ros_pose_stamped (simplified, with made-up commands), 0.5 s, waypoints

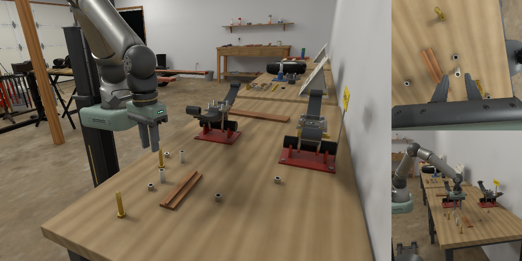R 454 -342 937, 0 1 -100, -96 27 0, 30. Base. Camera 829 -833 1216, -40 84 -37, 91 42 -3
pose: {position: {x: 0.4539, y: -0.3416, z: 0.9370}, orientation: {x: -0.605, y: 0.796, z: 0.003, w: 0.003}}
gripper: {position: 0.0301}
base: {forward: 0.0000, left: 0.0000, turn_left: 0.000}

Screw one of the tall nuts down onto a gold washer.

pose: {position: {x: 0.4510, y: -0.3572, z: 0.8510}, orientation: {x: -0.613, y: 0.790, z: 0.001, w: -0.001}}
base: {forward: 0.0000, left: 0.0001, turn_left: 0.000}
